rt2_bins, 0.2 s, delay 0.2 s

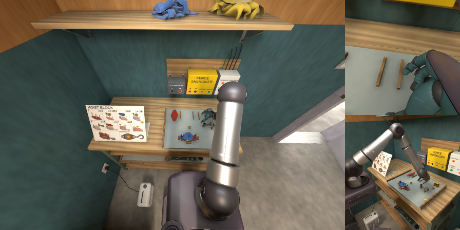R 621 -78 100, 8 51 -86, 98 -18 -1, 49, tips 15 3 124, 15 90 126, 7 44 74, -9 40 65, -21 39 59. Base. Camera 19 155 864, 63 2 -78, 3 -100 0

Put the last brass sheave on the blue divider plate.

0 155 99 121 126 128 101 124 128 128 128 128 128 128 128 128 128 128 128 128 128 128 128 128 128 128
